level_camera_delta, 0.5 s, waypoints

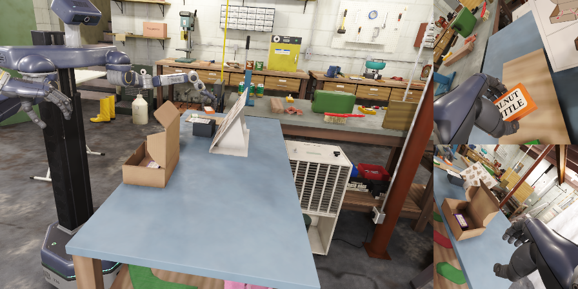R -432 265 744, 30 94 17, 81 -35 47, 50, tips 15 14 124, 21 79 125, 4 80 125, -13 80 121, -27 82 109. L -14 501 1798, -1 100 0, -97 -1 -25, 52, tips 16 -12 124, 21 -78 125, 4 -78 125, -13 -78 121, -28 -75 109. Base. Camera 575, 3 38 92, 100 -7 0

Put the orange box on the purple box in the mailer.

R500500500500500500501t500500500i500500500m500500500r500500500l500499500 L419444330501507500485t500485498i500508499m500505499r500502500l500500500 B500500500
